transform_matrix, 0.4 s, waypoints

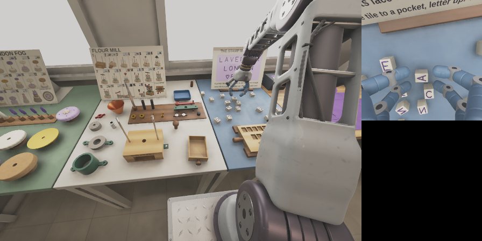R 926 -229 52, 0 0 -100, -18 -98 0, 33, tips 18 -25 130, 18 24 131, -18 28 147, -18 -27 147. Base. Camera 322 182 489, 67 -7 -73, -10 -99 0
matrix: 0.983 -0.181 -0.003 0.926 -0.181 -0.983 -0.001 -0.229 -0.003 0.001 -1.000 0.052; gripper: 0.033; thumb: 0.018 -0.025 0.130; index: 0.018 0.024 0.131; middle: -0.018 0.028 0.147; ring: -0.018 -0.027 0.147
base: 0.000 0.000 0.000

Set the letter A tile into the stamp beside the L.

matrix: 0.983 -0.185 0.000 0.927 -0.185 -0.983 0.000 -0.229 0.000 0.000 -1.000 0.037; ring: -0.018 -0.027 0.146
